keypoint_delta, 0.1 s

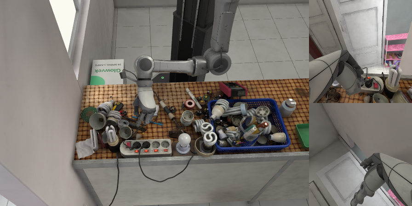R -206 307 643, 70 4 -71, -67 -32 -67, 104, tips 9 -10 133, 25 112 135, 7 113 135, -11 113 131. L -71 974 604, -33 90 -29, -47 11 88, 0, tips 21 -47 100, 18 -64 138, 6 -47 89, -11 -42 75. Camera 1144, 0 81 58, 100 0 0

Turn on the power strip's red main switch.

R500500500 L500500500463509567536492432t489549534i504456498m499448545r498456555
